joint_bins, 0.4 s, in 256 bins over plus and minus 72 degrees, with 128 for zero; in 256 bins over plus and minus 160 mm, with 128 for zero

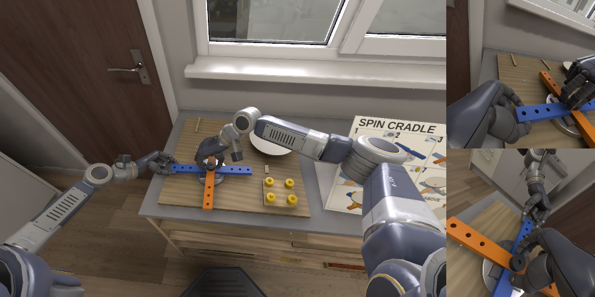R joints 20 74 -89 78 95 -57 -37, 481 46 70, 0 -1 -100, 4 100 -1, 36, tips 16 22 125, 24 72 125, 6 72 125, -10 40 66, -21 39 59. L joints 83 55 -102 92 107 -36 1, 485 187 49, -2 -80 -60, -100 3 0, 13, tips 16 -27 124, 16 -66 125, 6 -45 63, -10 -43 56, -22 -42 51. Torso joints 607. Base. Head 0 50. Camera 111 1 605, 65 0 -76, 0 -100 0

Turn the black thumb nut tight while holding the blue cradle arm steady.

100 132 137 81 154 79 39 72 127 132 128 128 124 128 128 125 127 128 128 128 128 128 128 128 128 128 128 128 128 128 0 128 128 128 128 128 128 128 128 128 128 128 128 128 128 128 127 128 128 128 128 128
